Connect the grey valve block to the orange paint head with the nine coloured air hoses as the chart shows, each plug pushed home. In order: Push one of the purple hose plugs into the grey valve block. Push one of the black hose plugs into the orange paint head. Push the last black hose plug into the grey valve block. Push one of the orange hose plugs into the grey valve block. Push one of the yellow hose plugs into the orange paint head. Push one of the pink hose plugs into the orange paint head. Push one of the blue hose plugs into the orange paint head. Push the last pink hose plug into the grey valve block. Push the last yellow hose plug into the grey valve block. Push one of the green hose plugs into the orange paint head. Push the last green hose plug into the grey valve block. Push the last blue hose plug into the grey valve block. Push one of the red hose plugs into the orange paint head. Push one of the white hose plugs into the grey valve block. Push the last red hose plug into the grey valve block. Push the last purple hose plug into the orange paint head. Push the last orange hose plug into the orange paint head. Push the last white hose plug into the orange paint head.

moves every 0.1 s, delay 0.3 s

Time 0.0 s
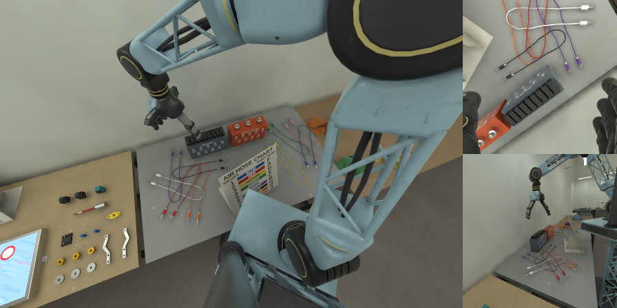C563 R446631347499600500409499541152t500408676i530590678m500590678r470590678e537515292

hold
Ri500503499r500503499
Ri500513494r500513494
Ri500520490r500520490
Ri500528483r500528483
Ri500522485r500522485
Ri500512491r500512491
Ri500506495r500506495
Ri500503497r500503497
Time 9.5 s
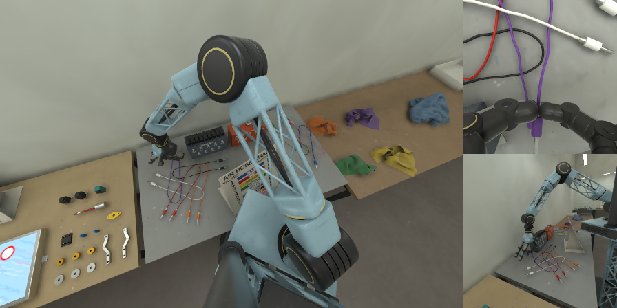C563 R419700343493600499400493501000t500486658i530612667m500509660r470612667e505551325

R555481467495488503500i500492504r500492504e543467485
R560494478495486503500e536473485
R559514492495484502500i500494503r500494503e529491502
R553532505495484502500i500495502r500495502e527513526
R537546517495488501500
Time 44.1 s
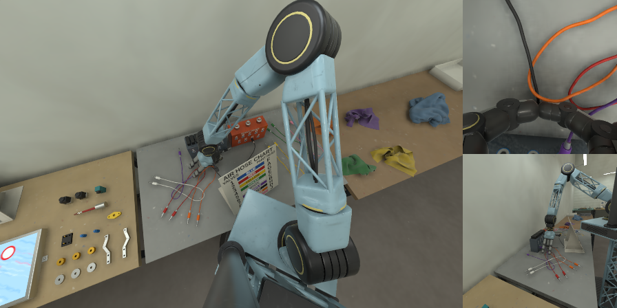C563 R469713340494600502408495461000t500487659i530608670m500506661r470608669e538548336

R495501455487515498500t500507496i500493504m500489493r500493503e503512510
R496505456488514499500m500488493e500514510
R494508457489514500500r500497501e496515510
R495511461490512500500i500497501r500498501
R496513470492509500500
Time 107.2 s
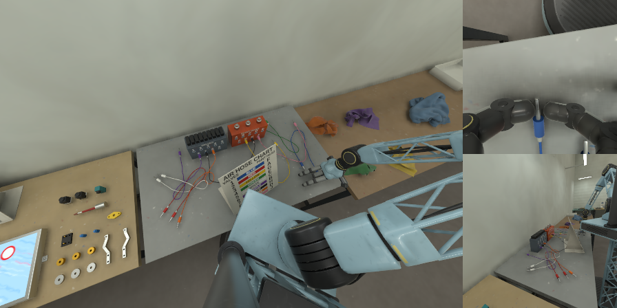C563 R630720324494600499401494486015t500479658i530612667m500518660r470614666e647546278

Rr500504496
Rr500504496
Rt500500501r500503497
R500498500500502500500r500503497
R500487501500510499500t500501500
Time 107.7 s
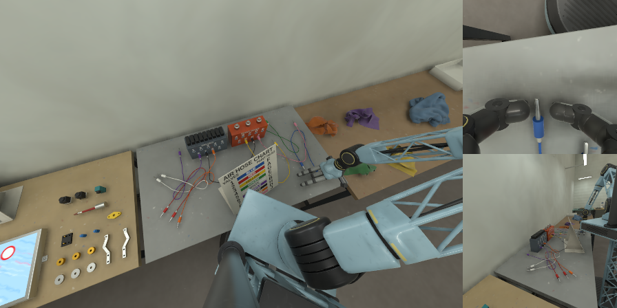C563 R630720325496600499401496486023t500476658i530625657m500522660r470620661e646545279

R500475502500519499500r500503497
R499472503500529500500r500503497
R499477503500536500500r500506494
R500483504500540500500
R499485505500540500500
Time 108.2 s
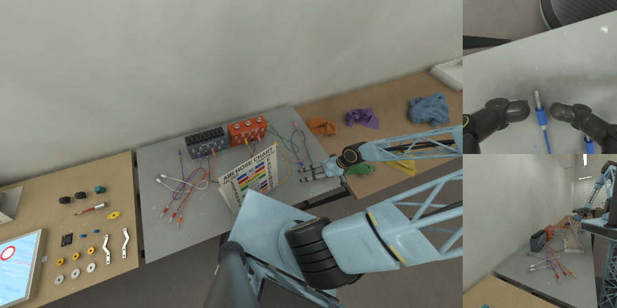C563 R630712325497600500401497511023t500476658i530624657m500522660r470618663e640538276

R499487503500540500500
R500489503500539500500e482488504
R500491503500539500500
R500493504500539500500
R500494504500540500500
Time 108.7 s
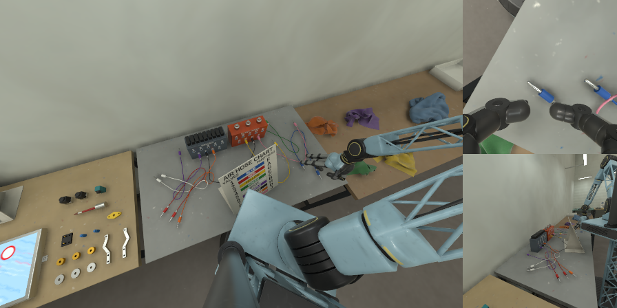C563 R630704327498600503432497573022t500476658i530624657m500522660r470619662e628529278

R500495504499540500500
R500496503499539500500
R500498503500539500500
R499500503500539499500
R499500503500539499500
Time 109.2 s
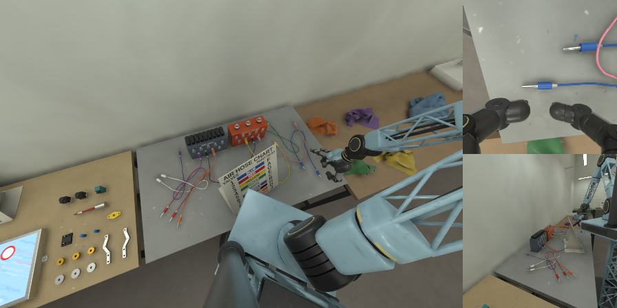C563 R630701329499600503497497600022t500476658i530624657m500522660r470619662e618525283

R499501503500539500500
R500502503500540500500
R500503503500540500500
R499504503499539499500
R499505502499537499500
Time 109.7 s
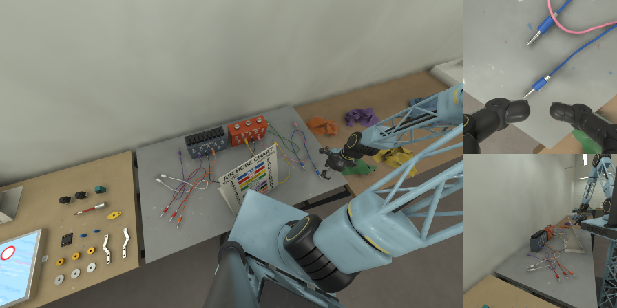C563 R630702331502600503563497577022t500476658i530624657m500522660r470619662e610524292

R500507502500535500500
R500510502500529500500
R500512502500521499500
R500509502500511499500
hold
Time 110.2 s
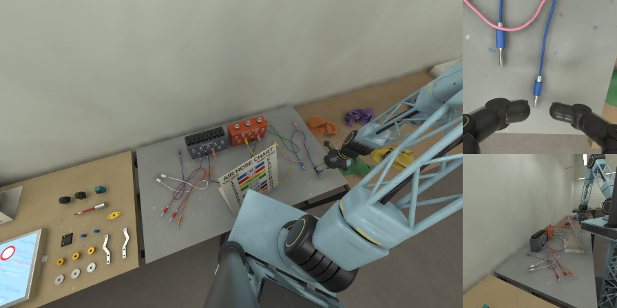C563 R630705332503600501597497524022t500476658i530624657m500522660r470619662e604526301

hold
hold
R496515508500494500500
R493529514500490500500
R495533513500491500500
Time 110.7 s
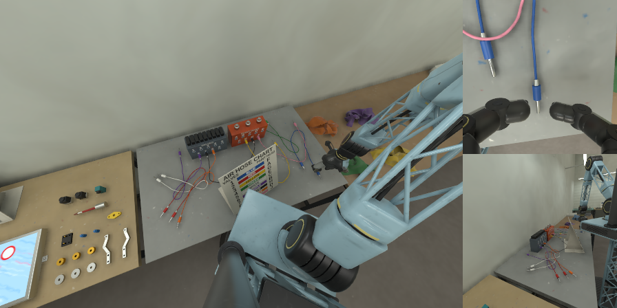C563 R630707332503600500599497514022t500476658i530624657m500522660r470619662e603528304

R498525506
R500513500
hold
hold
hold
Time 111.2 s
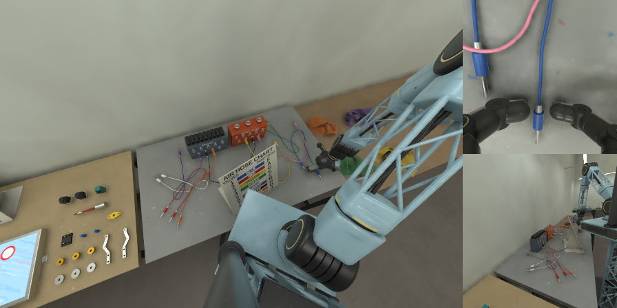C563 R628720337503600501597497524022t500476658i530624657m500522660r470619662e608538314

hold
hold
R500500500t500503500m500496500
R501500500t500505500m500495500
Rm500495500
Rt500504500m500495500
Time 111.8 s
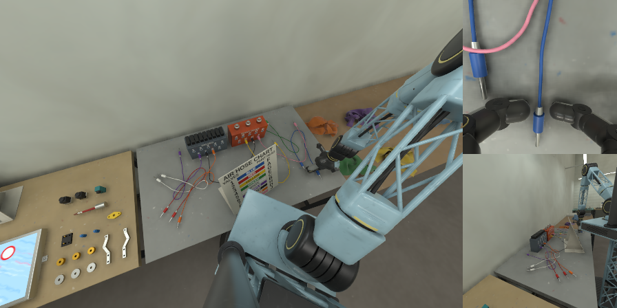C563 R628720337503600501597496524021t500477658i530624657m500521660r470619662e608538314

R500500500t500503500m500495500
Rt500503500m500495500
Rt500504500m500495500
Rt500504500m500495500
Rt500504500m500495500
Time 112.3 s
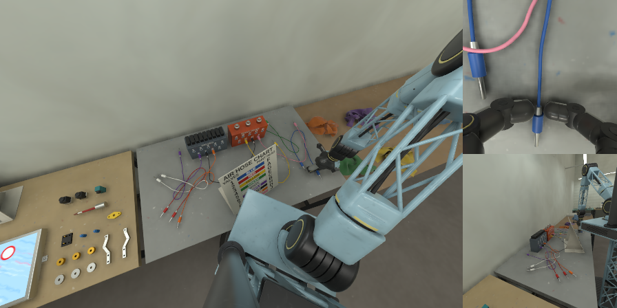C563 R628720337503600501597497524008t500482658i530624657m500513660r470619662e608538314

Rt500500499m500498499
R500497500t500502497i500496503m500495496r500504497
R499492501t500504496i500493506m500492494r500499500
R490483503500497500500i500492506r500495504
R478476507500493500500t500505498i500492506m500492496r500492506
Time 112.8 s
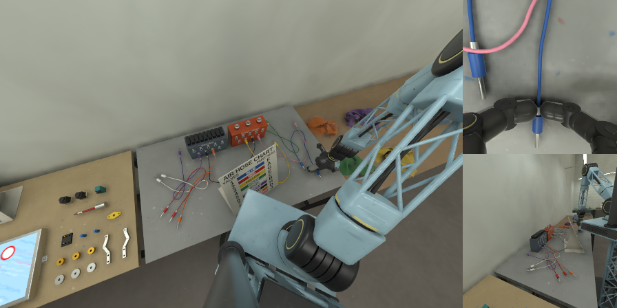C563 R628719337503600501597497524002t500484658i530623658m500510660r470619662e608538314

R463471512500486500500i500492506r500492506
R452469515500479501500t500505498i500492505m500491496r500492505
R445469517501473501500t500506497i500492505m500491495r500492505e469476480
R443471517501470501500i500492505r500492505
R442472518501466502500i500492505r500492505
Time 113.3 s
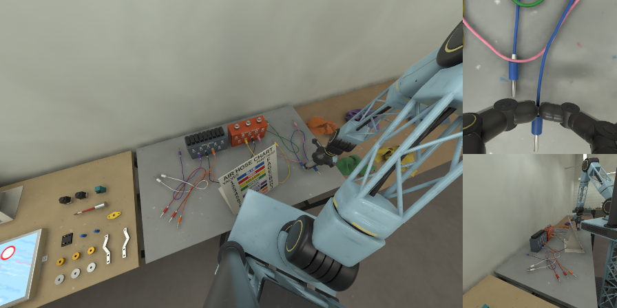C563 R615707341503600502591496541000t500485657i530611667m500509660r470610668e595528308

R442473519500464502500i500492505
R445474518500462502500i500492504r500496502
R447474517500460503500
R452474517500459503500
R459475515500459503500i500497501r500498501
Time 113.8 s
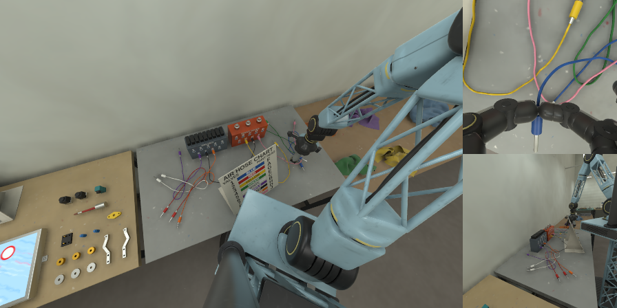C563 R585693351500600504551497586000t500485657i530599674m500508660r470600674e582518299

R464476514499459503500
R469478512499459503500
R473480510498459503500
R476482508498460503500
R476486507498460503500e517506505
